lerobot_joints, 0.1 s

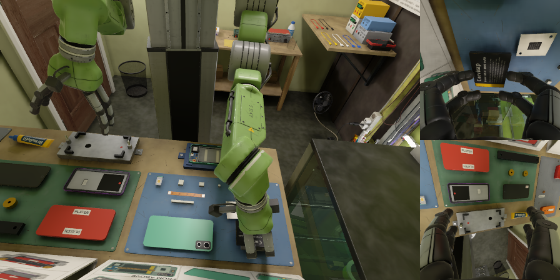R joints -1 -64 96 84 101 145 -145, 355 -276 202, 6 -33 -94, -19 -93 31, 126, tips 18 -74 147, 18 74 147, -18 74 147, -18 -74 147. L joints -16 24 24 43 18 -113 41, 605 133 33, 7 31 -95, -98 20 -1, 50, tips 18 33 131, 18 -33 132, -18 -23 128, -18 22 128. Torso joints 773. Base. Camera 797 -47 550, -69 15 -71, 14 99 7
{"right_j1.pos": -1.0, "right_j2.pos": -63.6, "right_j3.pos": 95.5, "right_j4.pos": 84.0, "right_j5.pos": 101.1, "right_j6.pos": 145.4, "right_j7.pos": -145.3, "right_grip.pos": 100, "right_thumb_x.pos": 18.4, "right_thumb_y.pos": -73.9, "right_thumb_z.pos": 146.6, "right_index_x.pos": 18.4, "right_index_y.pos": 73.8, "right_index_z.pos": 146.7, "right_middle_x.pos": -18.4, "right_middle_y.pos": 73.8, "right_middle_z.pos": 146.7, "right_ring_x.pos": -18.4, "right_ring_y.pos": -73.8, "right_ring_z.pos": 146.7, "left_j1.pos": -15.7, "left_j2.pos": 24.1, "left_j3.pos": 24.3, "left_j4.pos": 43.2, "left_j5.pos": 18.3, "left_j6.pos": -112.8, "left_j7.pos": 40.7, "left_grip.pos": 40, "left_thumb_x.pos": 18.4, "left_thumb_y.pos": 32.7, "left_thumb_z.pos": 131.2, "left_index_x.pos": 18.4, "left_index_y.pos": -33.1, "left_index_z.pos": 131.9, "left_middle_x.pos": -18.4, "left_middle_y.pos": -22.6, "left_middle_z.pos": 128.1, "left_ring_x.pos": -18.4, "left_ring_y.pos": 22.4, "left_ring_z.pos": 127.8, "t1.pos": 773.4, "forward.pos": 0.0, "left.pos": 0.0, "turn_left.pos": 0.0}

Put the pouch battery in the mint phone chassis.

{"right_j1.pos": -1.0, "right_j2.pos": -63.6, "right_j3.pos": 95.5, "right_j4.pos": 84.2, "right_j5.pos": 101.1, "right_j6.pos": 145.3, "right_j7.pos": -145.3, "right_grip.pos": 100, "right_thumb_x.pos": 18.4, "right_thumb_y.pos": -73.8, "right_thumb_z.pos": 146.7, "right_index_x.pos": 18.4, "right_index_y.pos": 73.6, "right_index_z.pos": 146.7, "right_middle_x.pos": -18.4, "right_middle_y.pos": 73.6, "right_middle_z.pos": 146.7, "right_ring_x.pos": -18.4, "right_ring_y.pos": -73.6, "right_ring_z.pos": 146.7, "left_j1.pos": -16.1, "left_j2.pos": 22.5, "left_j3.pos": 25.7, "left_j4.pos": 44.4, "left_j5.pos": 18.7, "left_j6.pos": -114.2, "left_j7.pos": 41.5, "left_grip.pos": 27, "left_thumb_x.pos": 18.4, "left_thumb_y.pos": 25.1, "left_thumb_z.pos": 128.2, "left_index_x.pos": 18.4, "left_index_y.pos": -21.5, "left_index_z.pos": 128.0, "left_middle_x.pos": -18.4, "left_middle_y.pos": -22.3, "left_middle_z.pos": 127.9, "left_ring_x.pos": -18.4, "left_ring_y.pos": 22.1, "left_ring_z.pos": 127.7, "t1.pos": 773.4, "forward.pos": 0.1, "left.pos": -0.1, "turn_left.pos": 0.0}
